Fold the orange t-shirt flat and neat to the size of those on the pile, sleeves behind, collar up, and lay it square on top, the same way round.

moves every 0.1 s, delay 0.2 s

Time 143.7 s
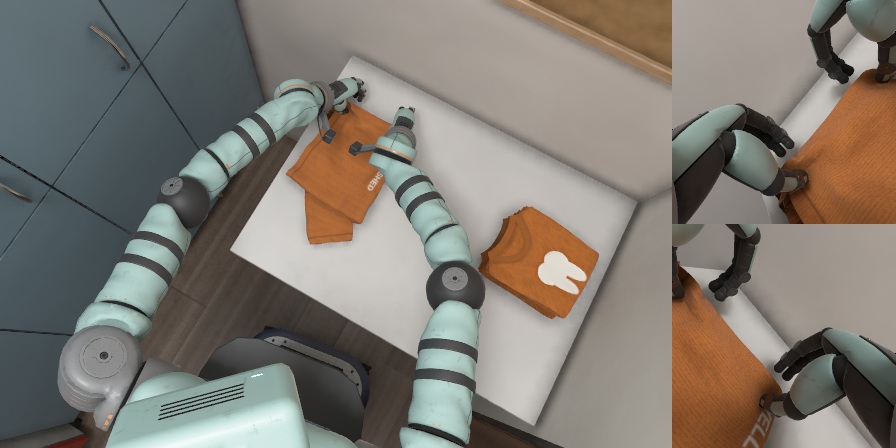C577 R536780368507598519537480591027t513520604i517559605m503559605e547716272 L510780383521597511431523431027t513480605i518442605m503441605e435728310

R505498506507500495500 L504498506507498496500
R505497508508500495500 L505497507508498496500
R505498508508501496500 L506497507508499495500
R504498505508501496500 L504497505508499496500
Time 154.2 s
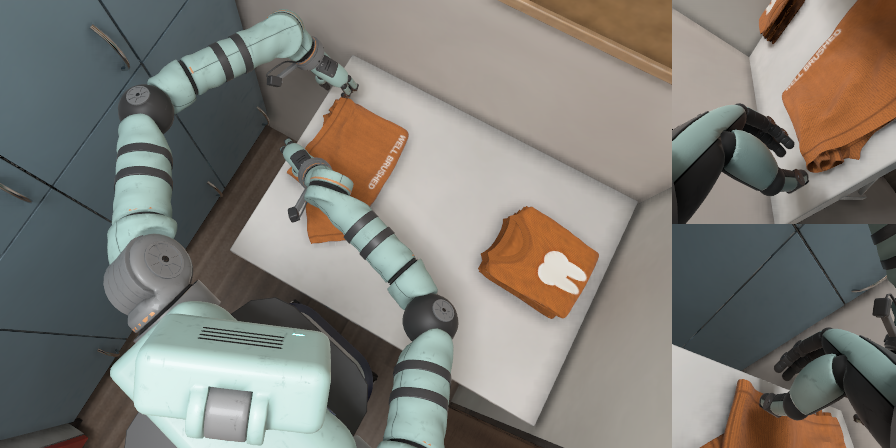C577 R479775347494598521446479582027t513520604i517559605m503559605e540732261 L501770387507599512406503534027t513480605i518442605m503441605e420717348

R501502497496498497500t500507498i500496499m500498499 L499504497496502497500
R501503498495499497500t500499500i501500500m500499500e495486507 L499505497495503496500
R500505498493498497500 L500506497494504495500
R501505498493498497500i500501501e489488507 L499508497494503495500
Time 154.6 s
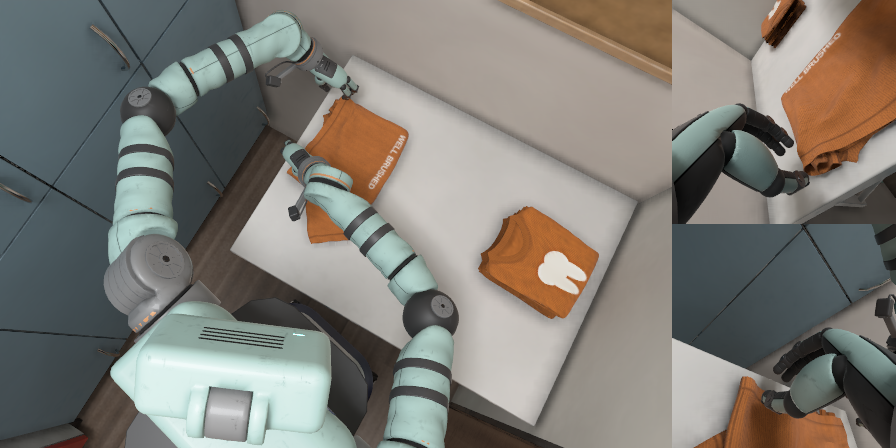C577 R480777346497599516443485581019t513525604i517555605m503557605e539727263 L501773386511599507407508536030t513482605i518440605m503439605e421720347

R501506498496499498500t500498501e491492505 L499510498496502496500
R500507498e493496503 L500510499497502497500
R500507498e495499502 L500510498
R501507498e496500502 L500509498
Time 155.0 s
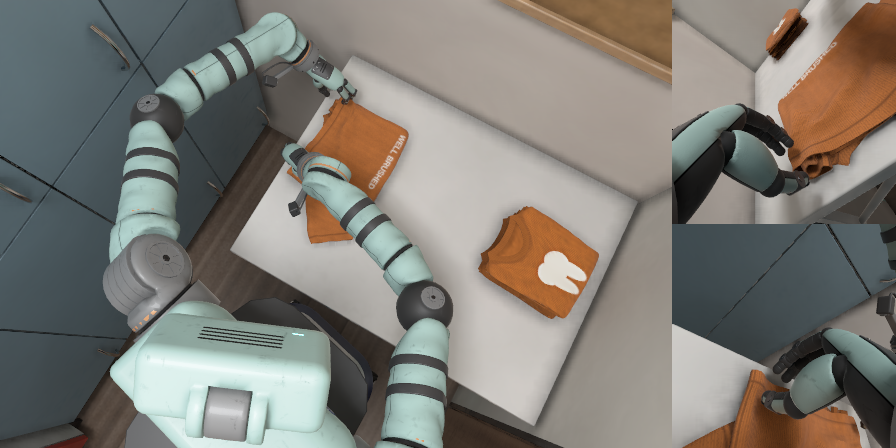C577 R480780346500600508441494581022t513522604i518556606m503556605e536723265 L501777385518598498410517539030t513482605i518440605m503439605e424724346

R500506498e496501501 L500507499
R500504498e495500501 L500506498
R500502498e496499501
Re497500501
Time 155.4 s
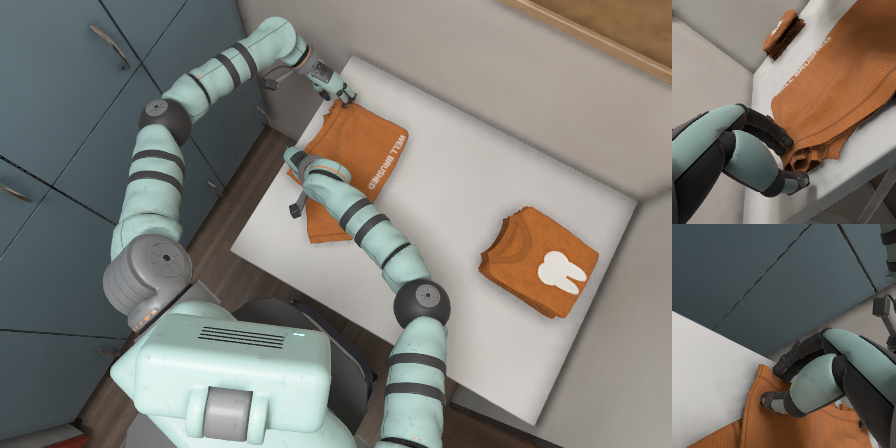C577 R480784346500600508441493581022t513522605i518556606m503556605e535723266 L501782385519598497410518540030t513482605i518440605m503439605e426727346

hold
R500498498 L500498499
hold
hold
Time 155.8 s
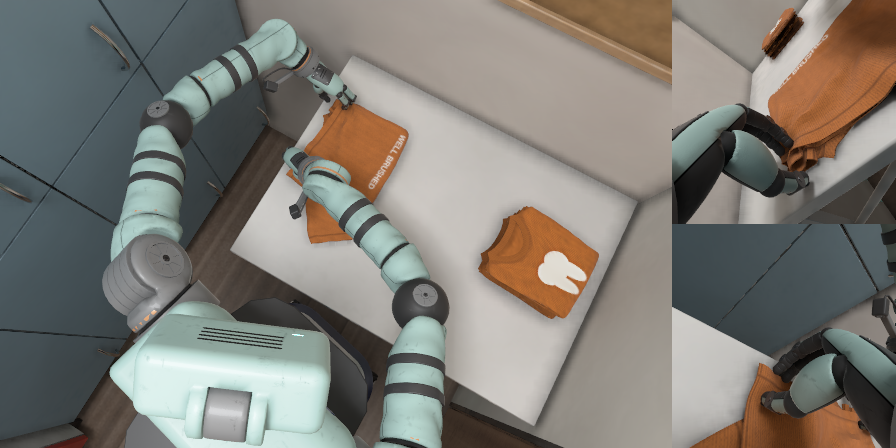C577 R480784346500600508441493581022t513522605i518556606m503556605e535723266 L501782385518598497410518540030t513482605i518440605m503439605e426727346

hold
L501498499
R501498498
hold
hold
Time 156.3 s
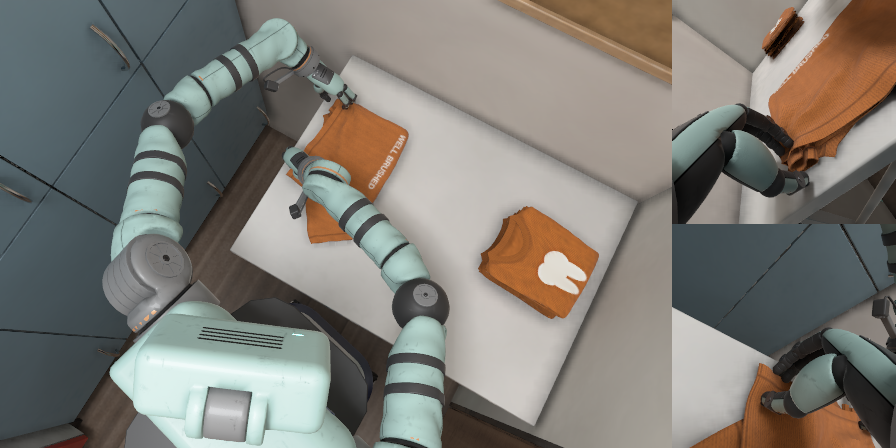C577 R480784346500600508441493581022t513522605i518556606m503556605e535723266 L501782386518598497410518540030t513482605i518440605m503439605e426727346

hold
R500500498
R500502498
R500503498 L500498498
hold
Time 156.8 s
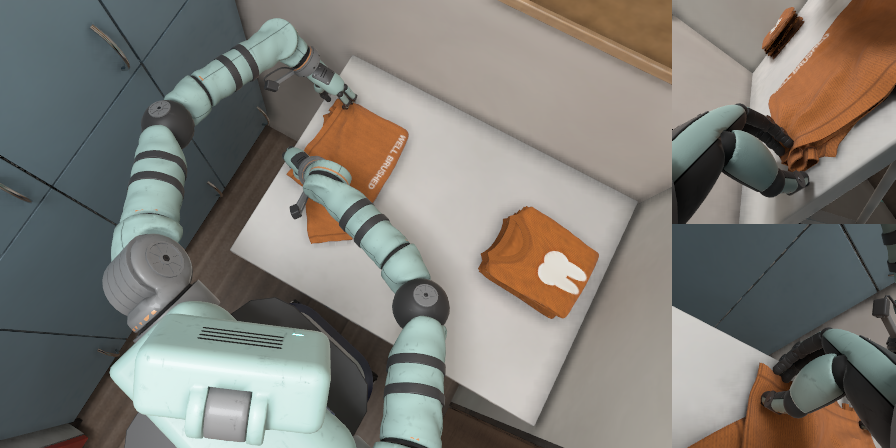C577 R480785346500600508441493581022t513522605i518556606m503556605e535723266 L501782385518598497410518540030t513482605i518440605m503439605e426727346

R500501499
R500501499
hold
hold
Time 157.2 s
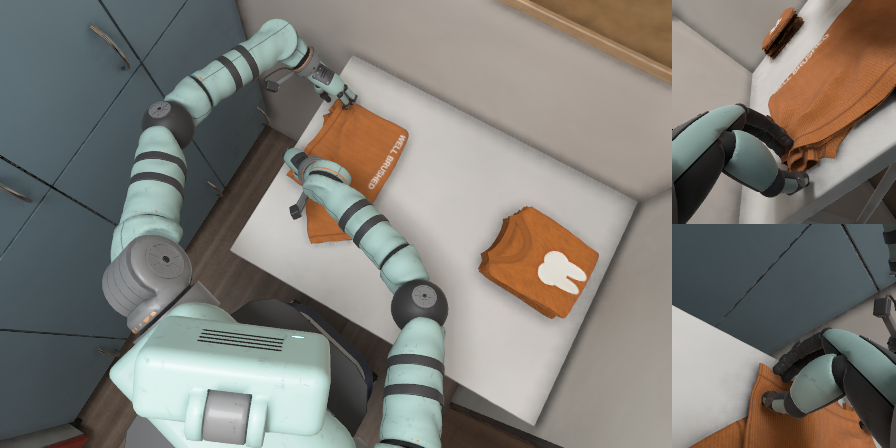C577 R480785346500600508441494581022t512522604i518556606m503556605e534723266 L502782385518598497410518540030t513482605i518440605m503439605e426727346

hold
R500501498500500500500
Rt501499500
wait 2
Rt501504500i500494499m500495500
hold
R501501498i500494500m500495500
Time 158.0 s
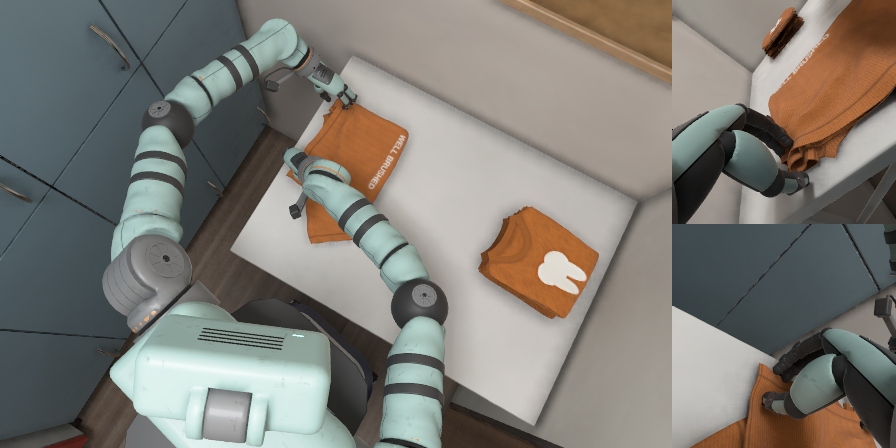C577 R480785346500600507441494581020t512522604i518555606m503556605e534723266 L502782385518598497410518540030t513482605i518440605m503439605e426727346

Rt500504500i500496500m500495500
Ri500496500m500495500
Rt500503500i500495500m500495500
Rt500503500i500495500m500495500
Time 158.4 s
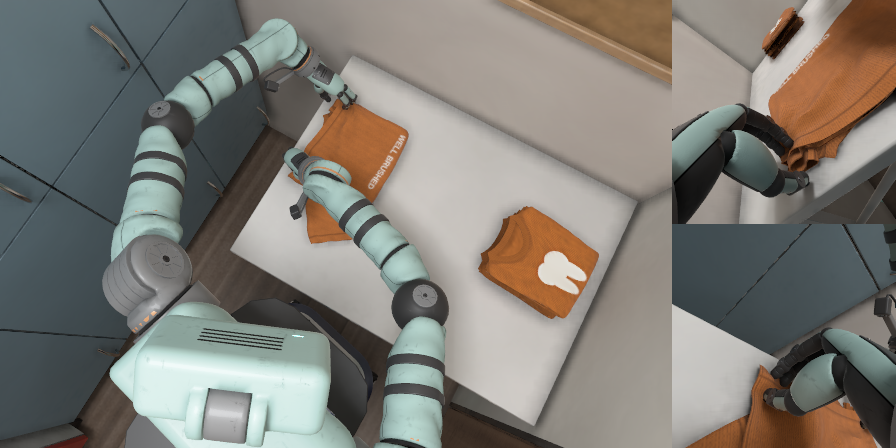C577 R480785346500600508441494581010t512527604i518549605m503549605e535723266 L502782385518598497410518540030t513482605i518440605m503439605e426727346

Rt501504500i500495500m500495500
Ri500494499m500495499
Rt501504500i500494499m500494500
Rt501505500i500495499m500495500
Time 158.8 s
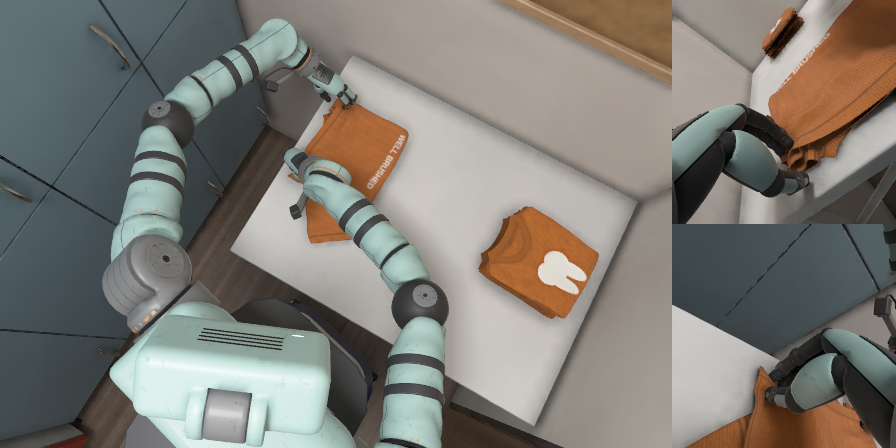C577 R480785346500600508441494581003t512529604i518544606m503544605e535723266 L502782385518598497410518540030t513482605i518440605m503439605e426727346

Rt501504500i500496499m500495500
Rt502514495i499491496m500495497
Rt504527488i497483491m501491494
Rt505535481i496477487m502488492
Ri496478487
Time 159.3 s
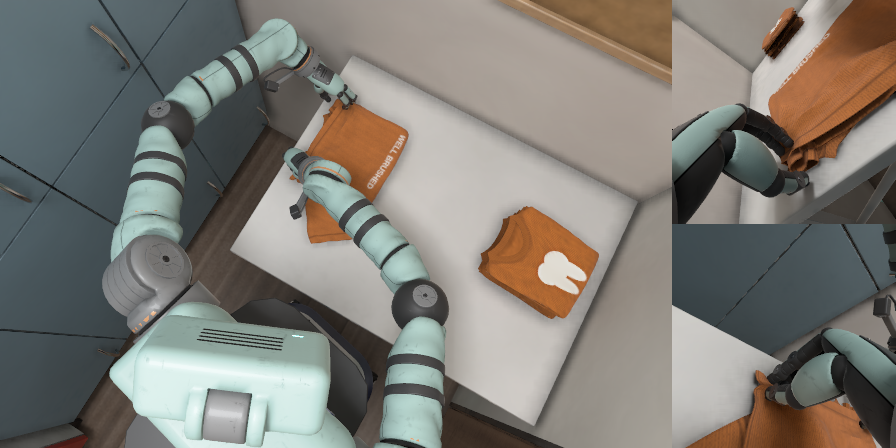C577 R480785346500600508441494581000t512531605i519541605m503539605e535723266 L502782385518598497410518540030t513482605i518440605m503439605e426727346

hold
Ri496478487
R501500498
hold
R501501498
R501501497
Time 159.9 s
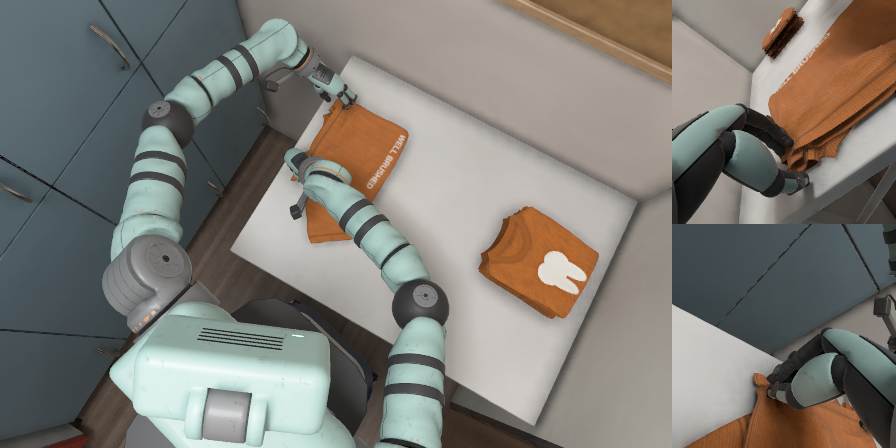C577 R480785346500600508441494581000t512531604i518541605m503539605e535723266 L502782385518598497410518540030t513482605i518440605m503439605e426727346

hold
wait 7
Lt500494500i500504500m500505500
L501498498
L502498498t500494500i500504500m500505500
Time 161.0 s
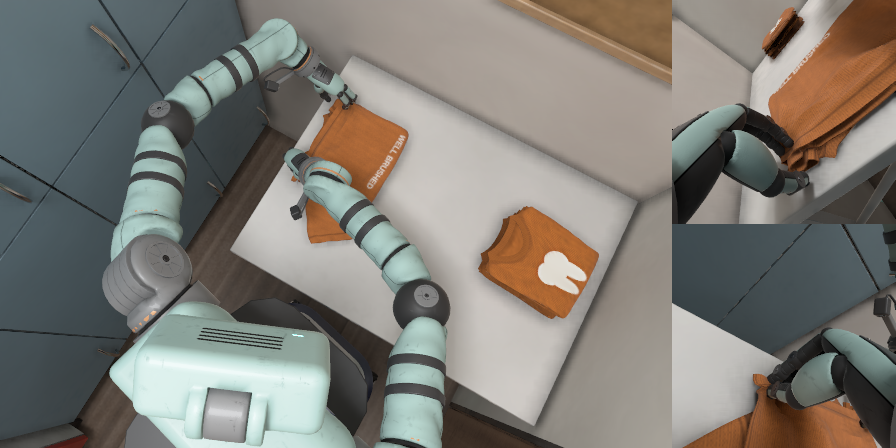C577 R480785346500600508441494581000t511531604i518541605m503539605e535723266 L502782385518598497410518540029t513481605i518440605m503440605e426727346

L502498498t500495500i500504500m500505500
L502498498t500496500i500504500m500505500
L502498497t500495500i500504500m500505500
L502499497t500495500i500504500m500505500
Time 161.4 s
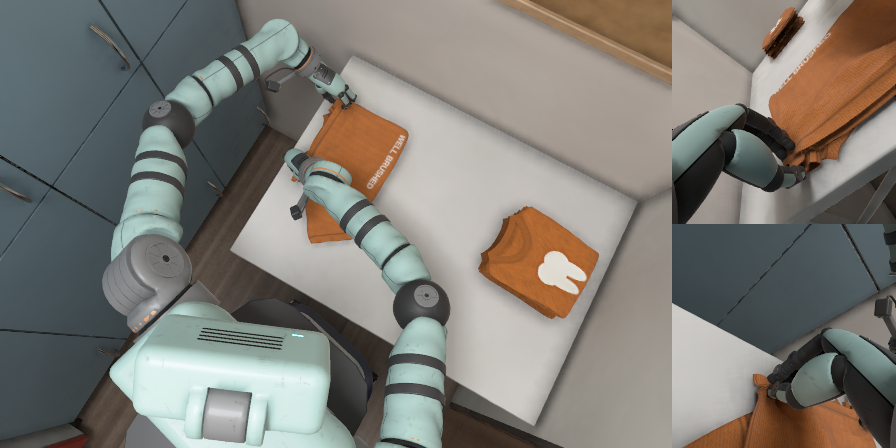C577 R480785346500600508441494581000t511531604i518541605m503539605e535723266 L502782385518598497410518540016t513475605i518446605m503447605e427727346

L502499498t500495500i500504500m500505500
Lt500495500i500504500m500505500
L501498498t500495500i500505500m500505500
L501498498t500495500i500505500m500505500
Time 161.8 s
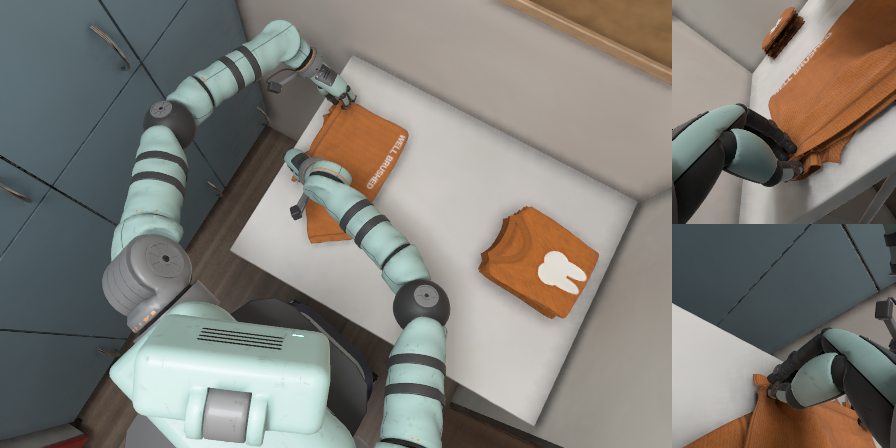C577 R480785346500600508441494581000t511531604i518541605m503539605e535723266 L503782385518598497410518540006t513469605i518450605m503453605e427727346

Lt500494500i500505500m500506500
Lt500494500i500506500m500506500
Lt500492499i500506499m500507499
Lt500496498i500507498
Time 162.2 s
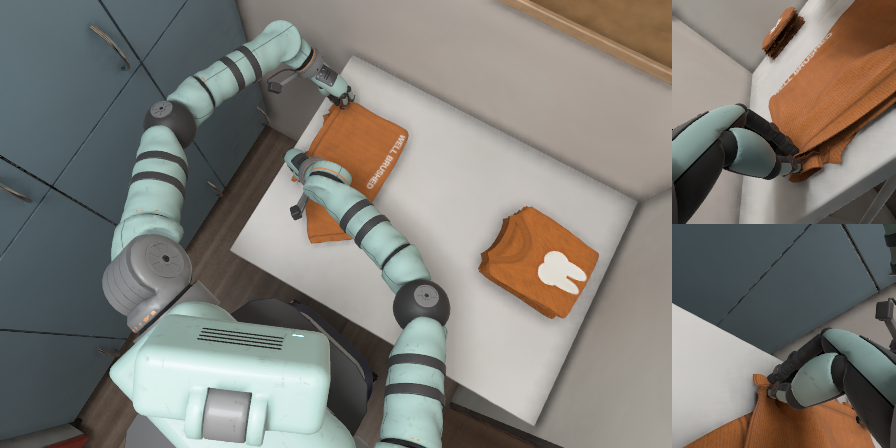C577 R480785346500600508441494581000t511531604i518541605m503539605e535723266 L503782385518598497410518540000t513467606i518454606m503456607e427727346

Lt501486496i499507498m501506497
Lt502473489i498514494m501510494
Lt504461481i497520489m502513491
Lt505460478i498523487m502514491
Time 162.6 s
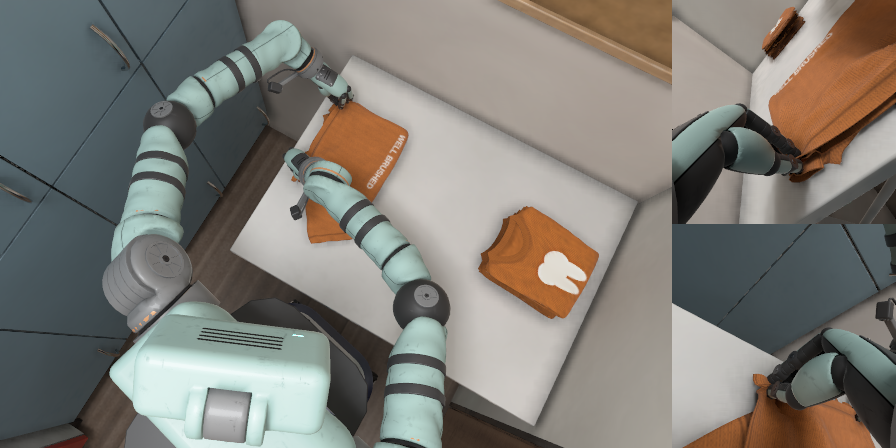C577 R480785346500600508441494581000t511531604i518541605m503539605e535723266 L503782385518598497410518540000t513466606i517457606m502458607e427727346

Li500524487m503511493
Lt505467481
hold
R502498497 L502495498t507474484i497522488
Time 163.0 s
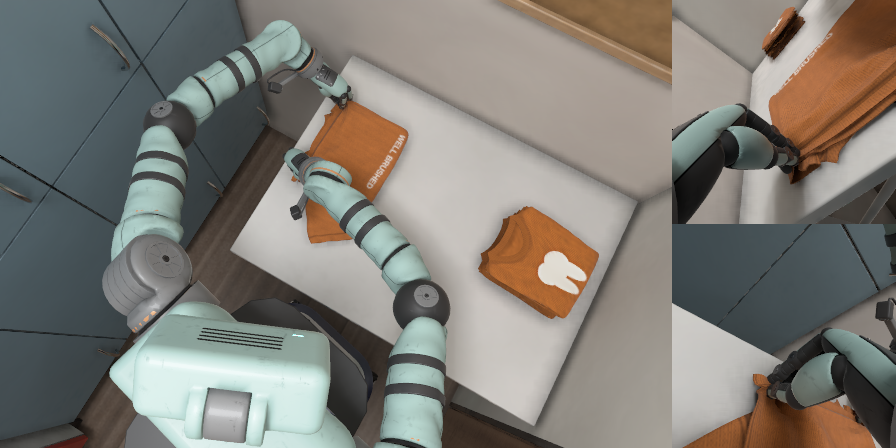C577 R480785346500600508441494581000t511531604i518541605m503539605e535723266 L503782385518598497410518540000t511453602i518458605m504465603e427727346

R503494496e505493502 L504492497t507477485
R505490496e508487503 L505489495
R506486495e510487502 L506487494
R507484493 L507486494501499501500
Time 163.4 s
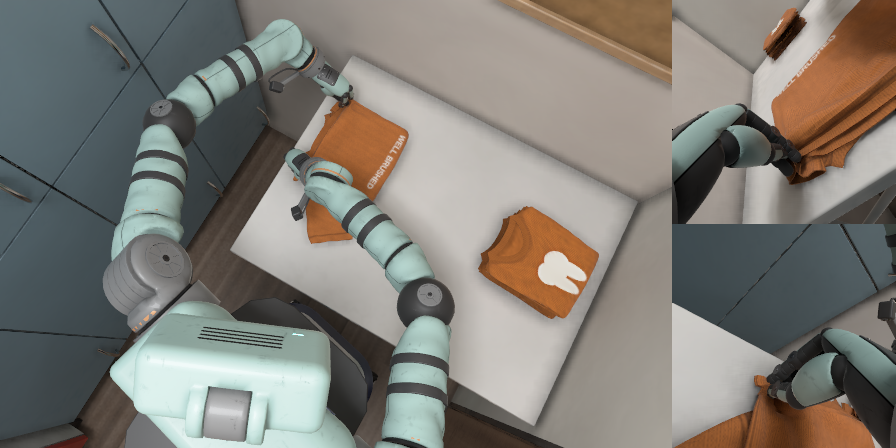C577 R482783345500600508441494581000t511532604i518540605m503539605e538720266 L505780384518598497410518540000t510449600i518461604m504467601e427726346

R509484492 L509486493502499503500
R510485492501500501500 L510486492503499503500t507479486
R511485492501500502500 L510487492503499503500
R510487492 L509489492502498503500t502514504i500497501m499491504
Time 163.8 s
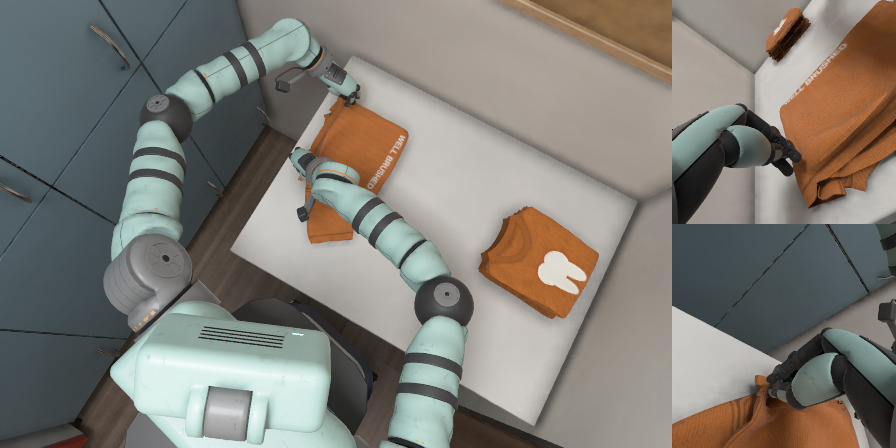C577 R485777342500600509441493581000t511532604i518540605m503539605e545716265 L509775382515599500409514539000t510449600i518461604m504467601e426723347

R509489493500500501500 L508491492502498502500
R508491494 L507493493502499502500
R507493494501499501500 L506494494t502503501i500505498m499494502
R505495495 Lt501503501
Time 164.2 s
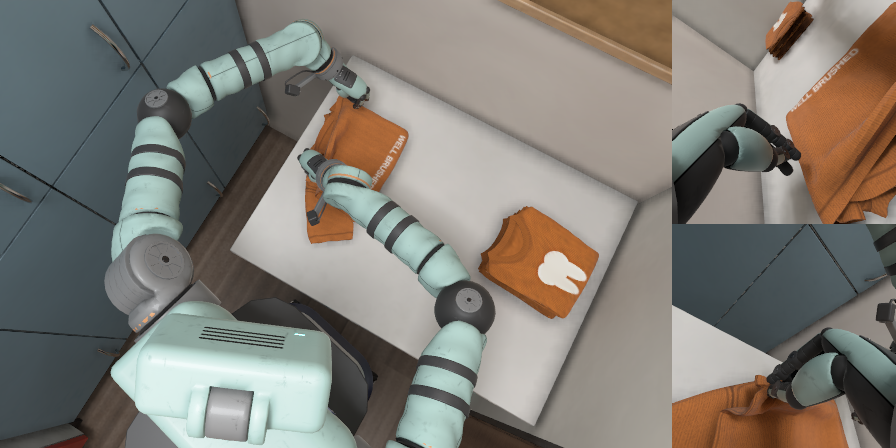C577 R489772340498600509442492581000t511532604i518540605m503539605e551713263 L512771379511599504408509537000t511452600i518459605m504467601e427720348

R501498497500500500500 L501497498t500507503i500502500m499492503
Lt500509503i500500501
hold
Lt499511504i500500499m498492504
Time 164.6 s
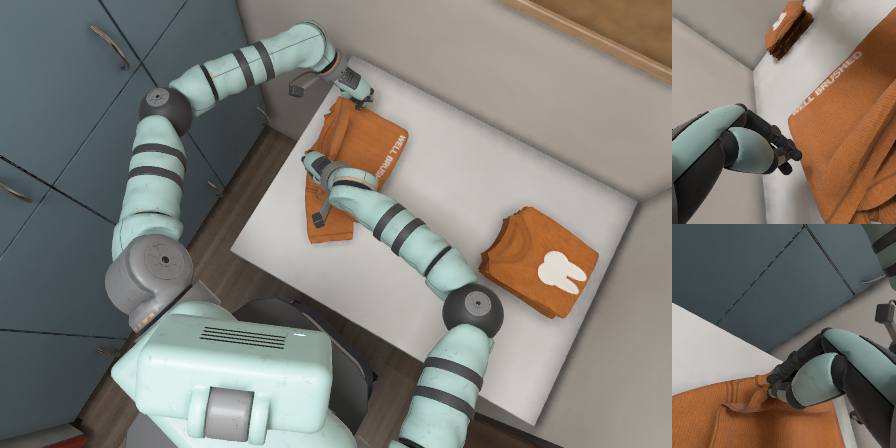C577 R490772339498600510441491580000t511532604i518540605m503539605e553713263 L513771378511599504408509537000t512452600i519458605m504466600e427720348

Lt499509505i500500499
Li501500498
Lt499510504i501498498
Li501498499m498492504
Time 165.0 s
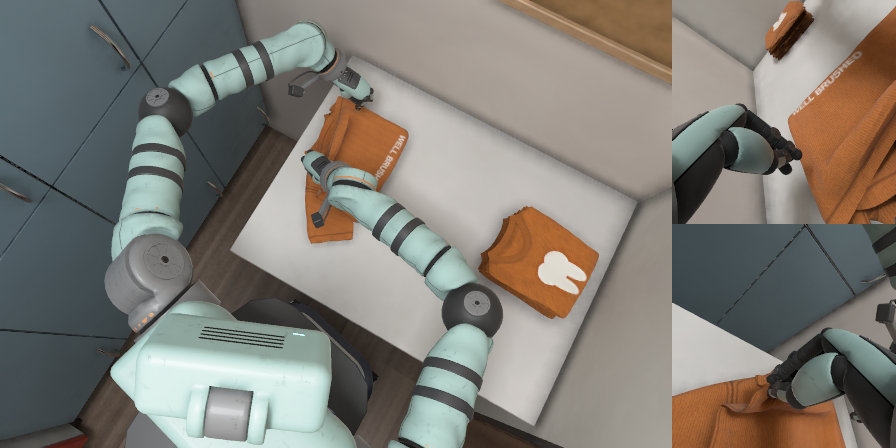C577 R490772339498600510441491580000t511532604i518540605m503539605e553713263 L513771378511599504408509537000t511454602i520458605m504465601e427720348

Lt498511503
Lt498509503i501499501m499494503
Lt497507502i500502499m499495502
L498498499t497509503i501501500m499494503
L495498501t497518504i501491502m498487504
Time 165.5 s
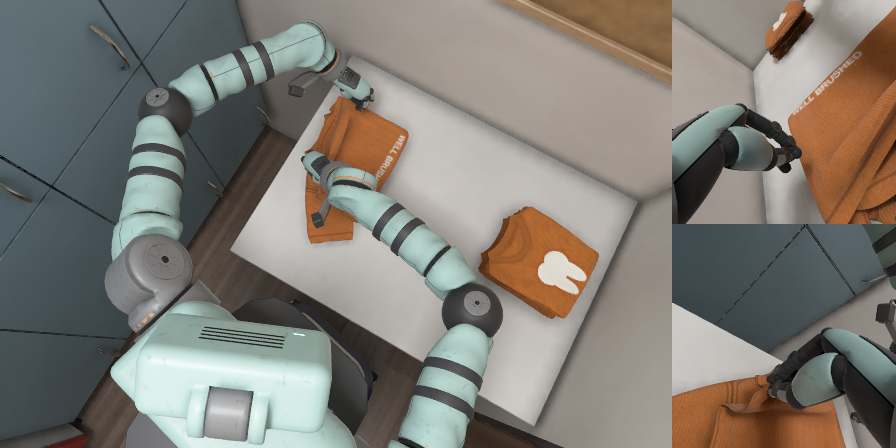C577 R490772339498600510441491580000t511532604i518540605m503539605e553713263 L513771378511599504408509537000t512454602i521459604m503463601e427720348

L492499502500501500500t497524504i502483502m499480504
L491499503499501500500t496527503i501482501m499483502
L490499504499501500500t499519501i500487500m500486501
L489499504499502500500t500509499m501493500
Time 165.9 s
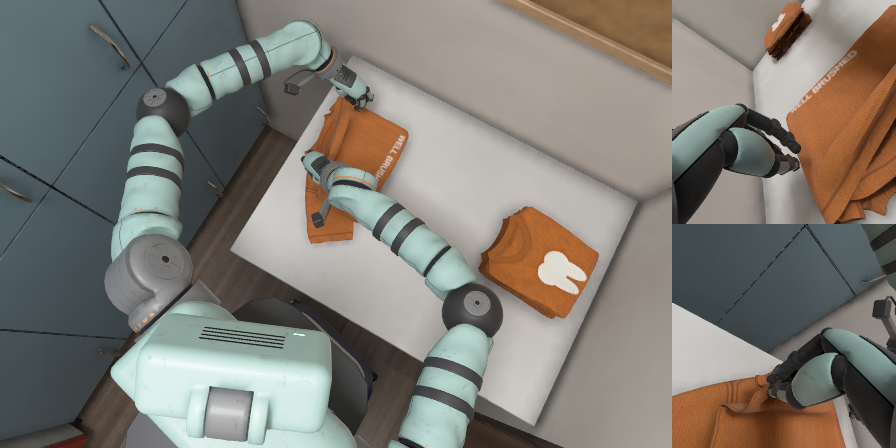C577 R490772339498600510441491580000t511532604i518540605m503539605e553713263 L510771380511599503408509538014t510473606i522446605m502447605e426720348

L488500504499502500500t501504499i499498500
L489500504498502500500t501501499i498500500
L491501504498502500500t502500499i498500500
L492503502499502500500i497500500
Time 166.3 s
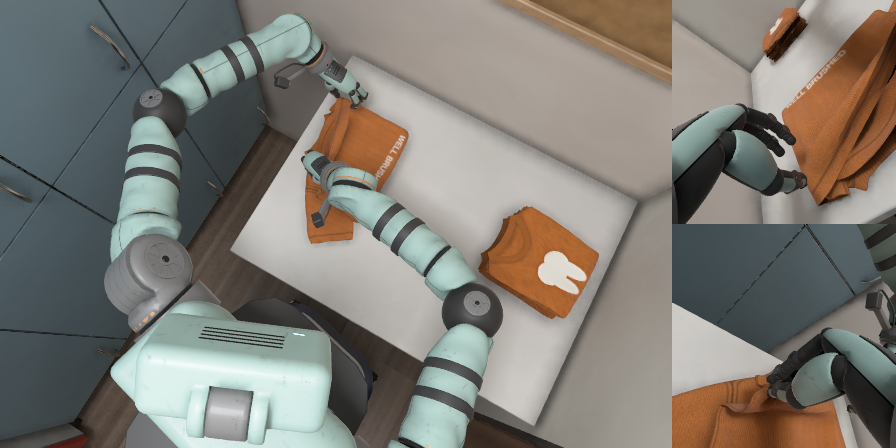C577 R490772339498600510441491580000t511532604i518540605m503539605e553713263 L505771382511599500409510540030t510482605i521440605m503440605e425720348

L492507501t501500500
L493511502501501500500
L495512501t501500500
L498511499500501500500i499501500m501501501
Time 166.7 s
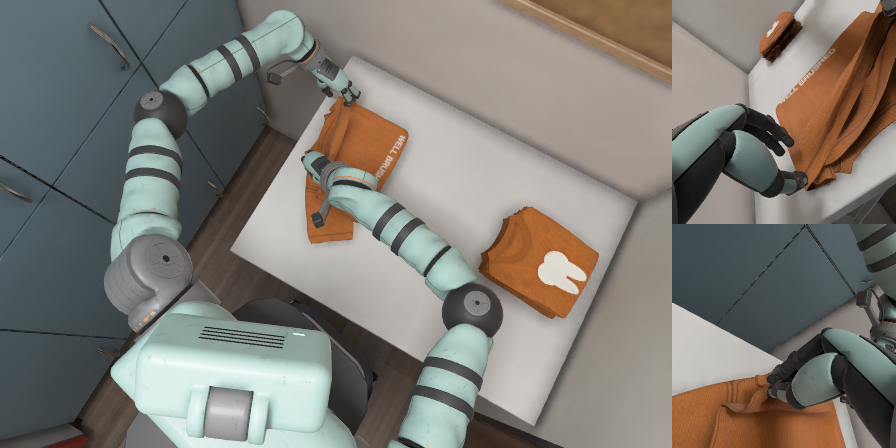C577 R490772339498600510441491580000t511532604i518540605m503539605e553713263 L502775384512599499410511543029t512482604i519440605m503440605e425722347

L500510498
L500509499
L500508498
L500506498
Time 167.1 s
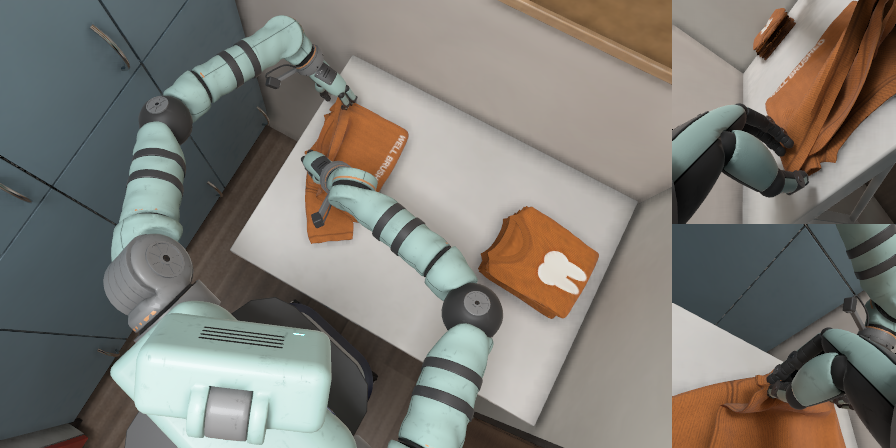C577 R490772339498600510441491580000t511532604i518540605m503539605e553713263 L501781384512599499411511543028t512481604i518441605m504441606e426725346

L499503499
hold
hold
hold
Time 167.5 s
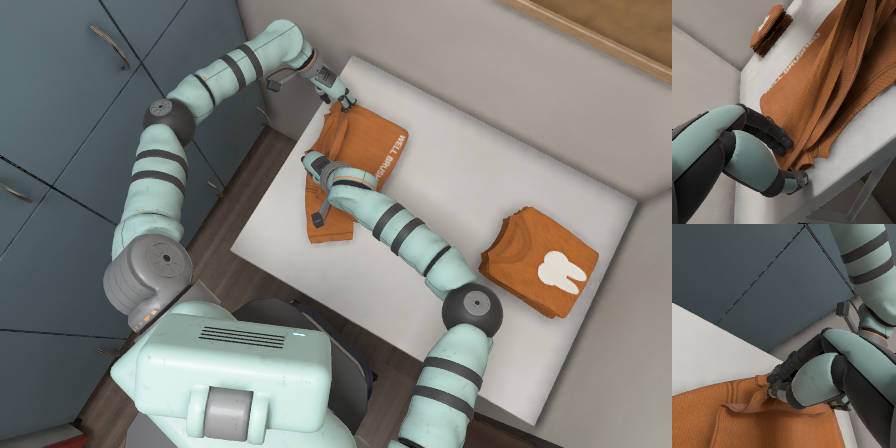C577 R490772339498600510441491580000t511532604i518540605m503539605e553713263 L501783384512599499411511543028t512481604i518441605m504441606e427726346

Lm499499499
L500500498
L500503498
L501503498
L501502499
L500502499m500500501
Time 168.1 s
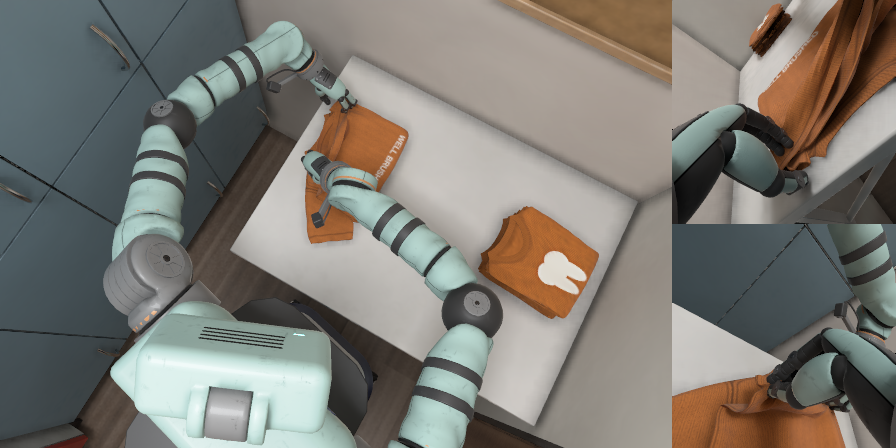C577 R490772339498600510441491580000t511532604i518540605m503539605e553713263 L501784384512599499411511543028t512481604i518441605m503440604e427727346

hold
hold
Li500499501
Lm501500501
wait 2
Lt500498500i500502500m500501501
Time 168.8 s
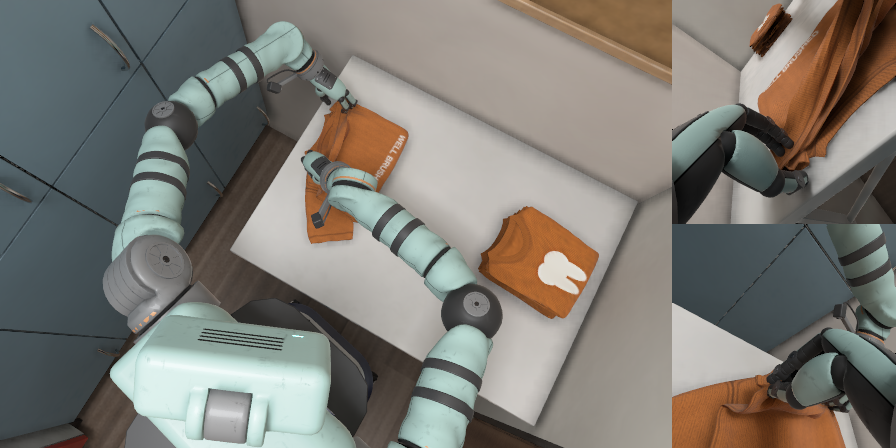C577 R490772339498600510441491580000t511532604i518540605m503539605e553713263 L501784384512599499411512543028t512481604i518441606m504440605e428727346

Lt500496500i500506500m500504500
L500501498t500496500m500505500
Lt500496500i500506500m500505500
R500498499 Lt500496500i500507499m500504500
R500498499 L499502499i500507499m500504500
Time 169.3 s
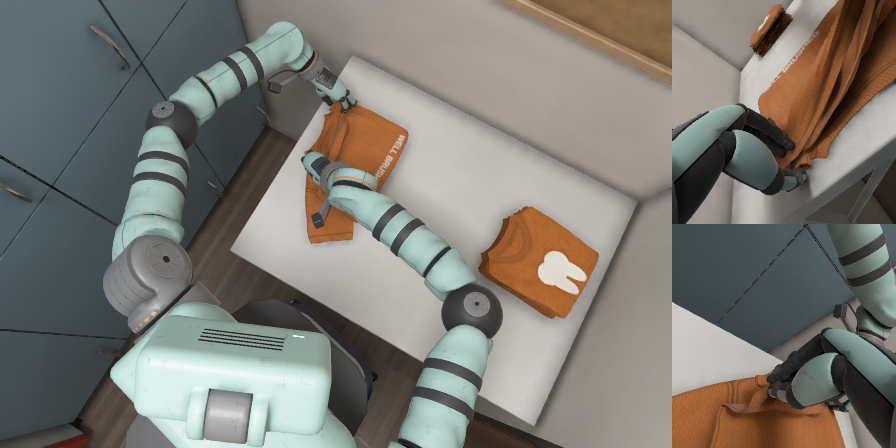C577 R491772339498600510441491580000t511532604i518540605m503539605e553713263 L502784384512599499411512543020t513477604i518445606m504444605e428727346

Lt500496500i500506499m500504500
Lt500496500i500505500m500504501
Lt500496500i500505500m500504501
Lt500496500i500506500m500504500
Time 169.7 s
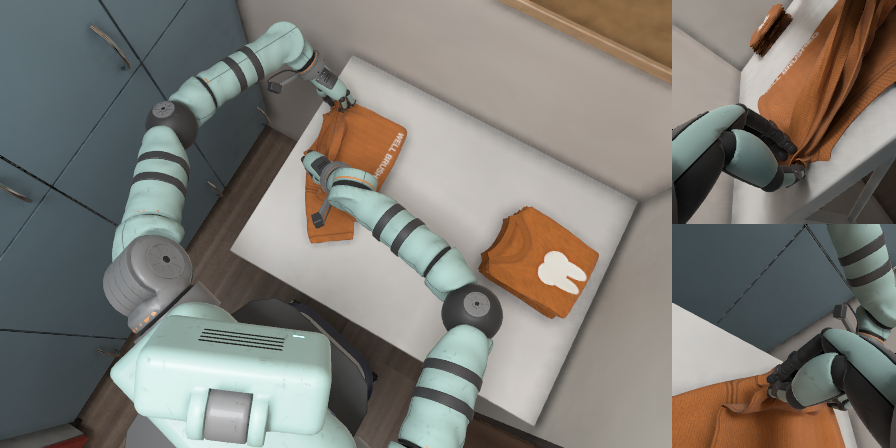C577 R490771339498600510441491580000t511532604i518540605m503539605e553713263 L502784384512599499411512543012t513474604i518450605m504449605e428727346

L499502499t500495500i500507500m500505500
Lt500495500i500507499m500505500
Lt500495500m500505500
Lt499495500i500502499m500505500
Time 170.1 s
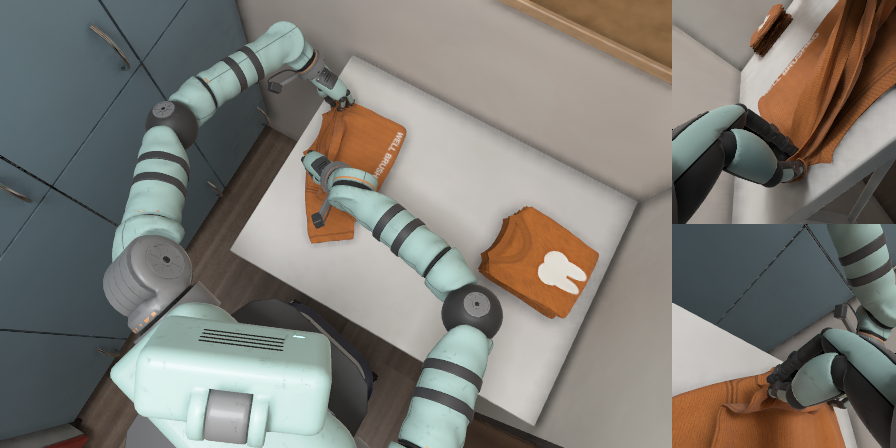C577 R491771339498600510441491580000t511532604i518540605m503539605e553713263 L502784384512599499411511543003t513470605i518455606m504453605e428727346

L498501499t499494500m500505500
Lt499492499m500506500
L499502499t500491499m500504499
Lt501485495i499510497m500505497
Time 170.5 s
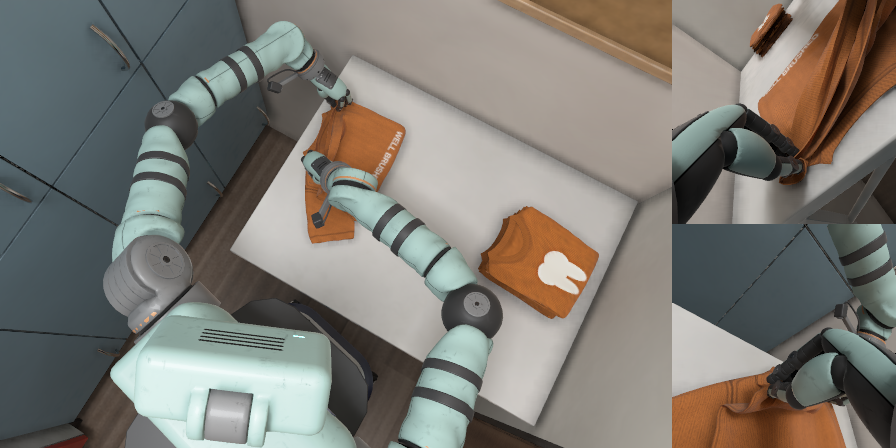C577 R490772339498600510441491580000t511532604i518540605m503539605e553713263 L502784384512599499411511543000t513468606i518455606m504457607e428727346

Lt502473487i498518492m501510494
Lt504461479i496527486m501515492
Lt504463480
L500502498
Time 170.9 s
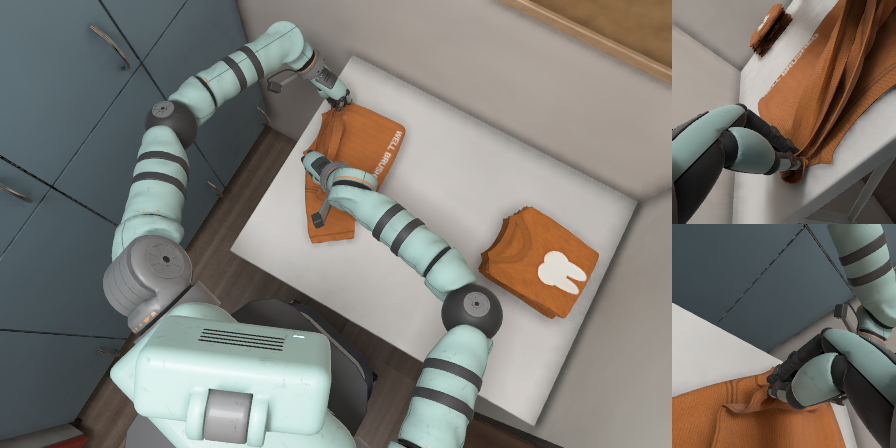C577 R490771339498600510441491580000t511532604i518540605m503539605e553713263 L502784384512599499411511543000t514465605i518456606m505459605e428727346

Lm500510494
hold
Li496524487
L501502497
hold
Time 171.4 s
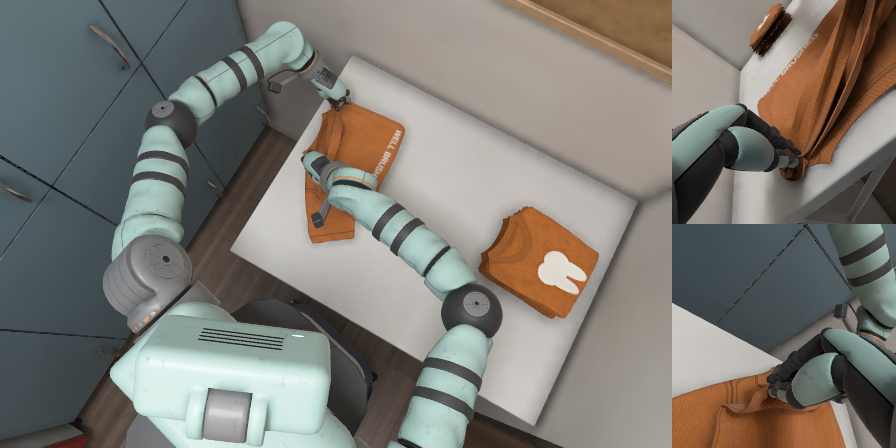C577 R490771339498600510441491580000t511532604i518540605m503539605e553713263 L502784384512599499410511543000t514463605i519457606m504463604e428727346

L501501498
hold
L501502498
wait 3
L500501498
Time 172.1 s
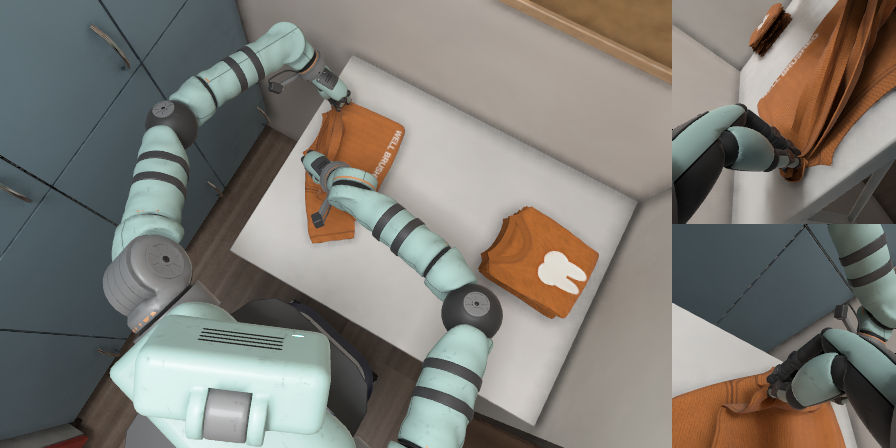C577 R490772339498600510441491580000t511532604i518540605m503539605e553713263 L502784384512599499411511543000t514463605i519457606m504463604e428727346

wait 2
R501498498 L501498497
R501497498 L503494496
R502496498 L504489496
R502495497 L505485495
R502494496 L506484494t504465480
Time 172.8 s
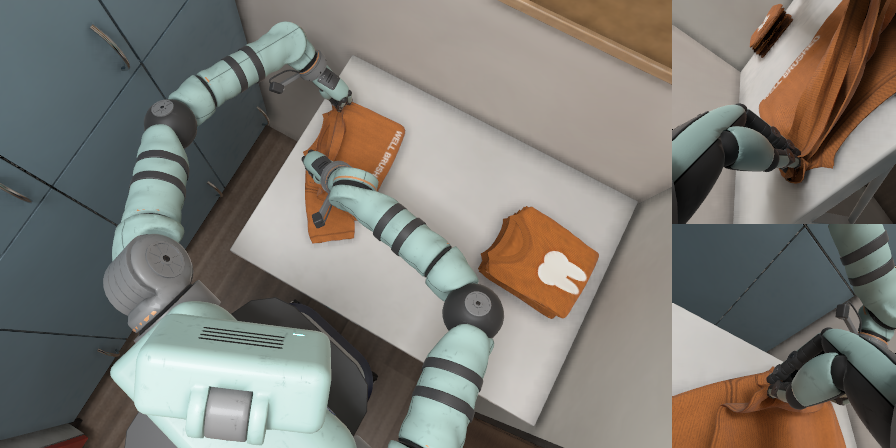C577 R491771339498600510441491580000t511532604i518540605m503539605e553713262 L503782383512599499411511543000t514462605i519457606m504464604e427726346

R502494496 L506484493501499500500
R503494496 L508483492501499501500
R503494496 L509483492501498501500
R503494497 L510484491502498501500
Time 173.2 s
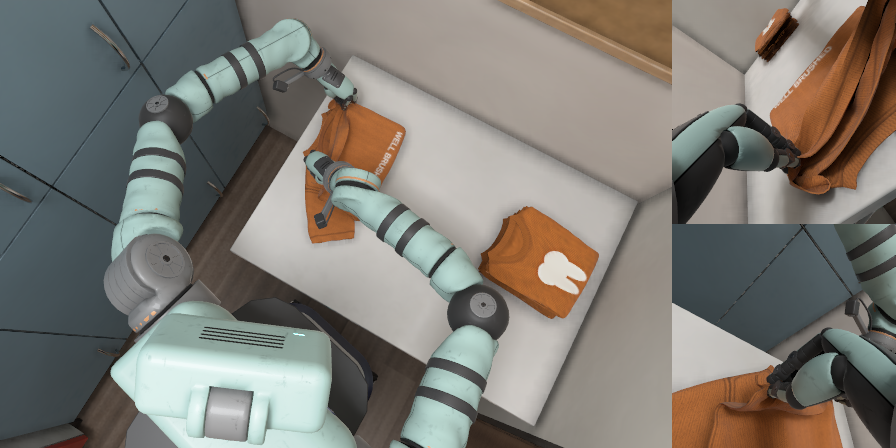C577 R492769338498600510441491580000t511532604i518540605m503539605e555711262 L506776381511599500410510542000t513462605i519457606m504464603e426723347

R503494497 L511485490502498501500
R503494496 L511486490502498501500
R503495496 L511488491501498501500
R503495497 L511490491501498501500
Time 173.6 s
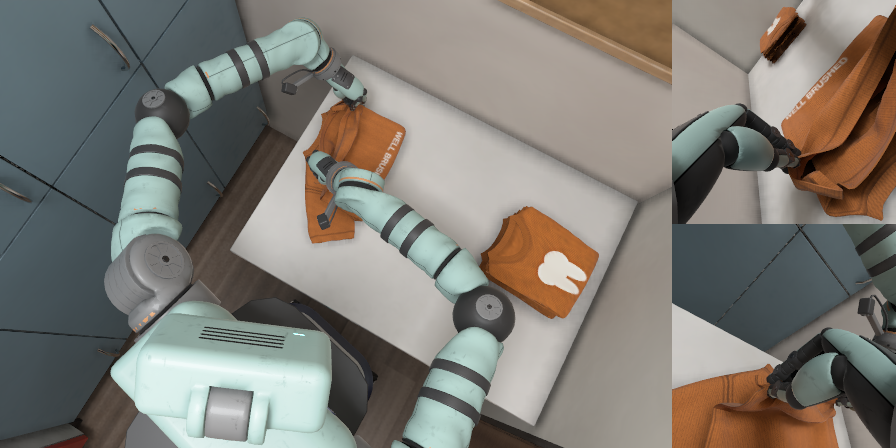C577 R493767337497600510441491580000t511532604i518540605m503539605e557710261 L511769377509600504408507540000t513462605i519457606m504464603e426720348

R502495497 L510491491
R501496497 L508492492501499500500
R501497497 L507494493501499500500
hold
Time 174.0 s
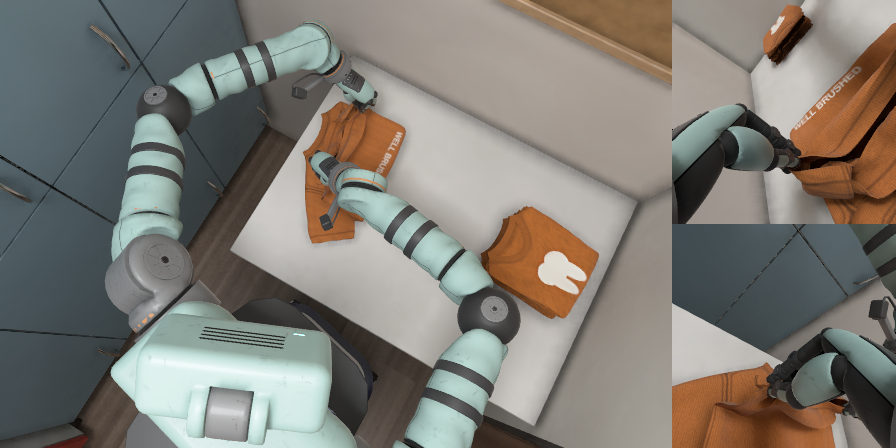C577 R494766337498600510441491580000t511532604i518540605m503539605e558709261 L515766374508600505408505538000t513462605i519457606m504464603e427718349

hold
L500498498
hold
hold
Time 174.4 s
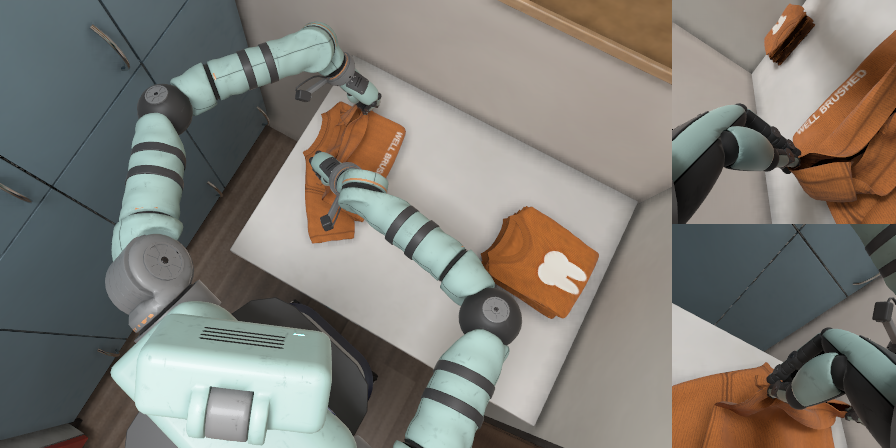C577 R495766336498600510441491580000t511532604i518540605m503539605e558709260 L516766373508600505407505537000t513462605i519457606m504464603e427718349

hold
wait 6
Re498521496
Re496542491
Re490550489
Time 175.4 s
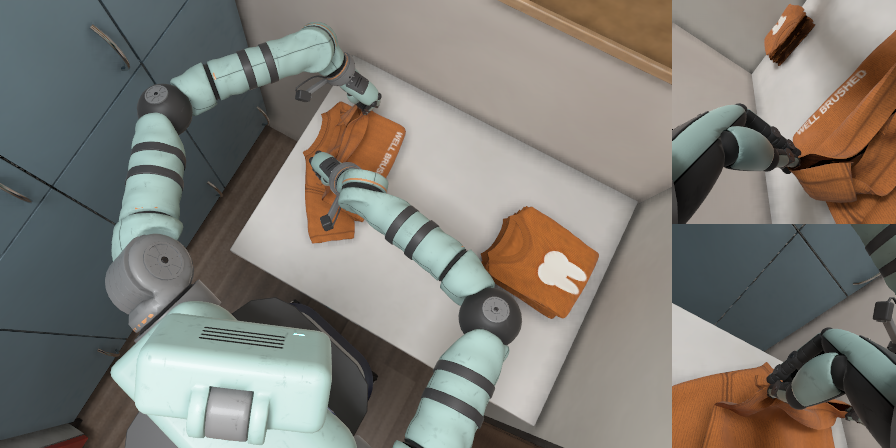C577 R495766336498600509441491580000t511532604i518540605m503539605e558713260 L516766373508600505407505537000t513462605i519457606m504464603e427718349

R500499499e483550489
Re476548489
Re469544489
Re463539489
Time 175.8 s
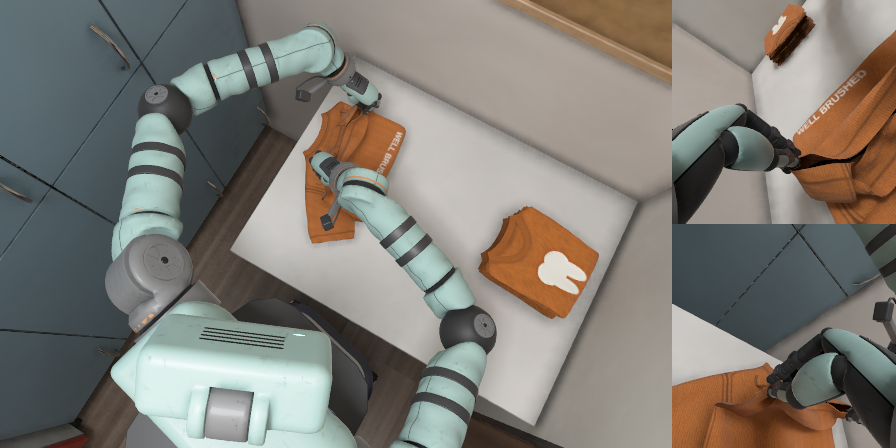C577 R494766337497600509441491580000t511532604i518540605m503539605e551734255 L516766373508600505407505537000t513462605i519457606m504464603e427718349

R500498498e460532491
Re472519495
R500499499 L500498499
hold
